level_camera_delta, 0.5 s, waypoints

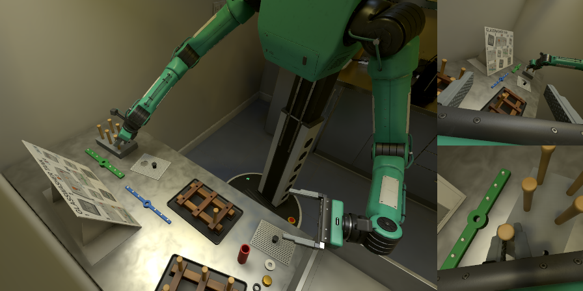R -430 772 821, -63 78 -1, 0 1 100, 13. L 224 531 327, -95 11 30, 26 -29 92, 110. Base. Camera 848, 5 68 73, 100 -7 0

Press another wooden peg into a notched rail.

R500460500500500500487 L500500500500500500500 B500500499
